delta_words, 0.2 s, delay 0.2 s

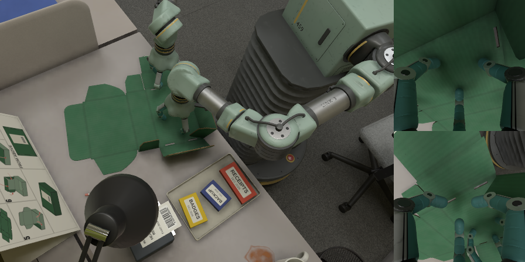R -5 859 613, 0 100 -3, 71 -2 -70, 44, tips 0 -30 133, 26 15 133, -26 15 133. L 51 893 475, 0 100 1, 39 1 -92, 73, tips 0 45 147, 39 -22 147, -38 -22 147. Base. Camera 1660, 12 89 44, 99 -13 0

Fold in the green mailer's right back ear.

R left 55 down 5 away 19 tipnear 6 cw 11 open 1i499500500m500500500 L right 1 down 20 tipaway 0 open 8t500500501i498494502m492493501 B500500500
